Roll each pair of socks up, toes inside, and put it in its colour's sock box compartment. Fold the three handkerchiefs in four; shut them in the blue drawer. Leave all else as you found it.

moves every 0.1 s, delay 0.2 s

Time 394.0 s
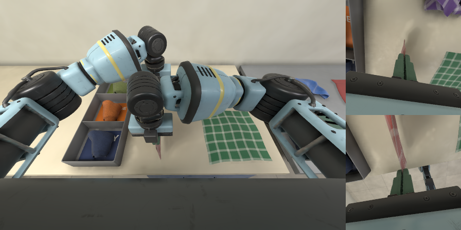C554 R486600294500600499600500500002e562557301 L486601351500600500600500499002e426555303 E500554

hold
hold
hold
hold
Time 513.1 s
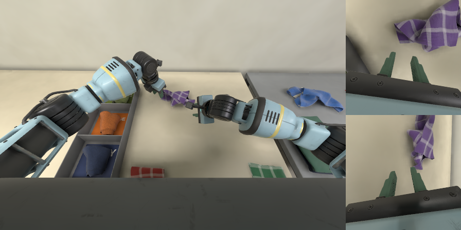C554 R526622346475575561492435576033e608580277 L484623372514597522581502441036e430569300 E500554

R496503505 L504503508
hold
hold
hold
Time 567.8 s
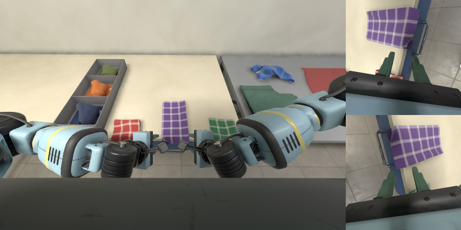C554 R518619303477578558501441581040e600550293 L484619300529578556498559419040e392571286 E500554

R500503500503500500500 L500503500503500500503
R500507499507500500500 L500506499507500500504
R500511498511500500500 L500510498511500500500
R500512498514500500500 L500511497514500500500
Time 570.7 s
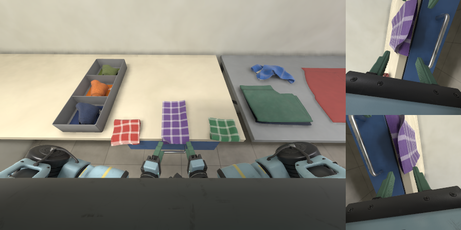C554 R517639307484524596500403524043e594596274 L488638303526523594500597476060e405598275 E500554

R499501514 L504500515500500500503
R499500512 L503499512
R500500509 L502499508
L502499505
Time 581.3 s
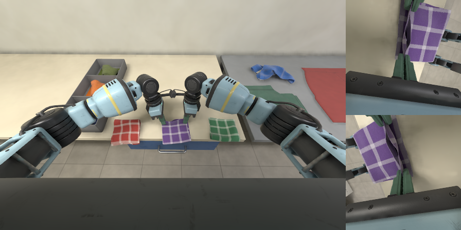C554 R516633335486597480502520598002e579576293 L490633331524595480499480402002e417578294 E500554

R500500503501500500500 L500500503501500500500
R500500506503500500522 L500499505504500500523
R500499507505499500500e503495501 L500498507504500500500
R500499506505499500500 L500498506504499500500
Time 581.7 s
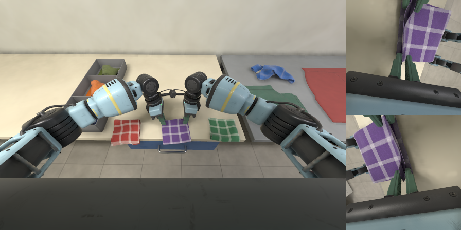C554 R516633336486597481502520598013e579576293 L490633332524595480499480402013e417578294 E500554

L500499504
R501501501
hold
hold
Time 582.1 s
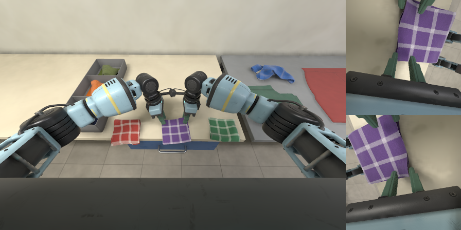C554 R516633338486598486501514599027e580575294 L490633335524596486500485401027e416577294 E500554

hold
R500500504503500501503 L501500504503501500503
R500499508506501501507 L501498508506501500507
R500494508507501500500 L501493508508501501500
R500488506508500500503 L500489506508500501503
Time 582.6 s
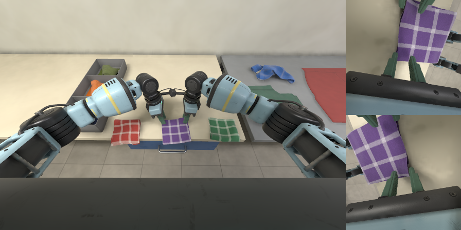C554 R516633339486598489501511599034e581575293 L490633336524596488499488401034e416577294 E500554

R500480503507500501500 L500483503507500500500
R501475500507500501500 L499479501507500500500
R503476498507500501500 L497478500508500501500
R506480495508500501500 L494481497508500501500
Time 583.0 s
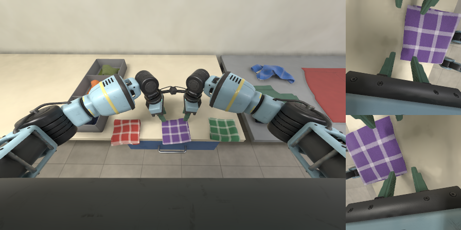C554 R516626341485599500502501600037e585572293 L491627338524597499498500400037e413574294 E500554

R509482493508500501500 L489483493508500501500
R512483490509500501500 L484483490508500501500
R515485487509500501500 L481484487508500501500
R517488485508500501500 L479486486508500501500
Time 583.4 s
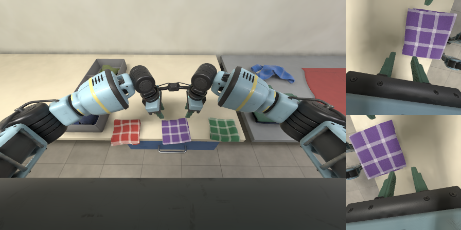C554 R519618339484598512502489599037e594570290 L487619336522597511498512401037e405572293 E500554

R516491486506500501500 L481490487507500501500
R512495489504499501500 L486494489505500501500
R507498494502499500500e510496495 L492497494
R502500499501500500500
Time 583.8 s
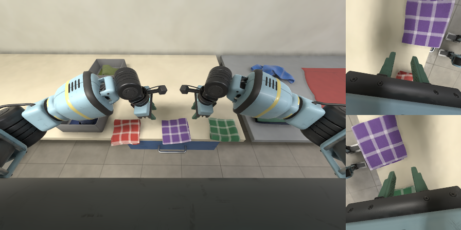C554 R525613333482596523502477597037e605569285 L479613331521595522498523403037e395570288 E500554

R500500501
hold
hold
B493500500
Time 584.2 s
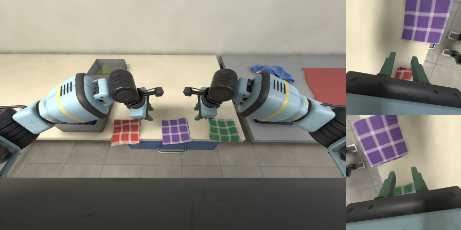C554 R527613332482595524501476597037e606568285 L477613330521595523498524403037e394570288 E500554

B480500500
B465500500
B453500501
B444500501
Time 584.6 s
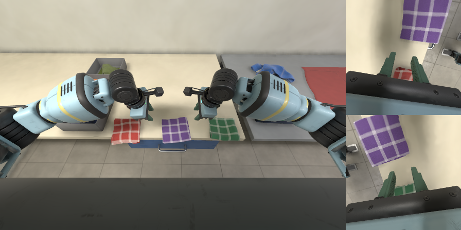C555 R527613331482596523502476597037e605568283 L477613329521595522498523403037e394570286 E500554

B439501501
B438501500
B441500500
B449500501
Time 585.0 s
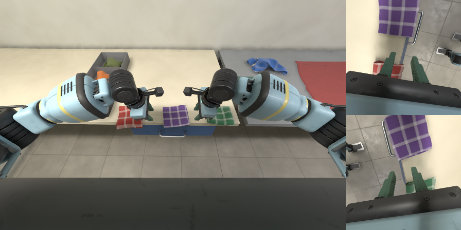C554 R527613332482595524501476597037e605568281 L477613330521595523498524403037e394570284 E500554

B459500501
B471500500
B485500500
hold
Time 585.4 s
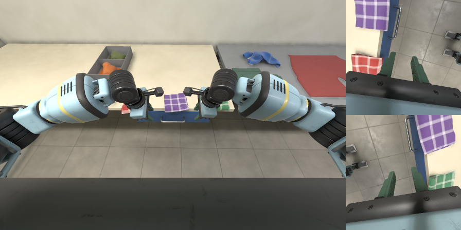C554 R527613332482595524501476597037e605569285 L477613330521595523498524403037e394570287 E500554

hold
hold
hold
hold
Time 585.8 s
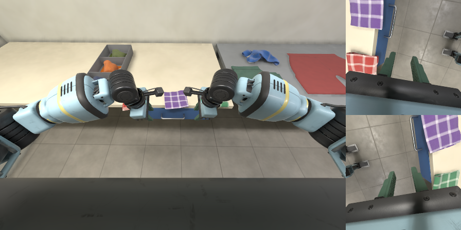C554 R527613332482595524502476597037e605568285 L477613330521595523498524403037e394570287 E500554

hold
hold
R500501500 L499500500
R497506500503500500500 L496500498502500500500
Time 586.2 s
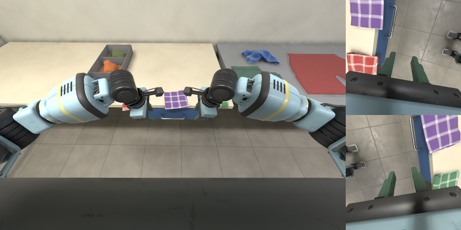C554 R527613332482595524501476597037e605568285 L477613330521595523498524403037e394570288 E500554

R495513500507500500500 L492500495504500500503
R492522500511500501500 L488500493507500499500
R490527501514500501500 L484499492509501499500
R488529501515500501500 L483500492509501499500
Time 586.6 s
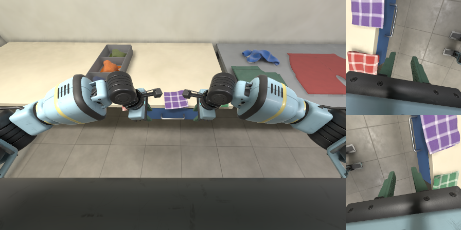C554 R525616332482594528501471596037e605570284 L475613329521594526498527404039e392570286 E500554

R487528502516499501500 L483500493509500499500
R488528503516499501500 L483500494509500499500
R489526504516500501500 L484500494509500500503
R489526504516500501500 L485501495509500500500
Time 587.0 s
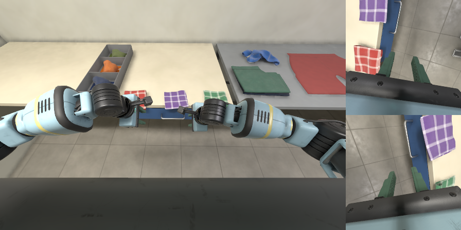C554 R520629333481584550501449586037e603582280 L468613325523589540498541409040e381571277 E500554

R488526504516500500500 L485501496509501499500
R488525505516500500500 L485501496509501499500
R488524507516500500500e485521491 L486501496510500499500
R488524510516500500500 L487501497510500499500
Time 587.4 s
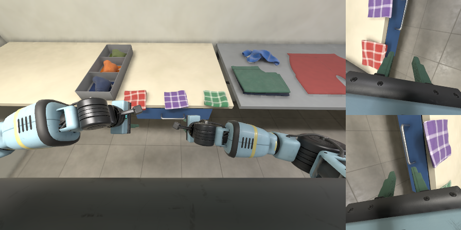C554 R516639335480572566501432574037e600590276 L462613324524583550498552414043e375571271 E500554

R487523512516500500500 L487502498509501499500
R486523514516500500500 L487503499509501499500
R486522517516500500500 L487503500509501500500
R486522519516500500500 L488503500509501500500
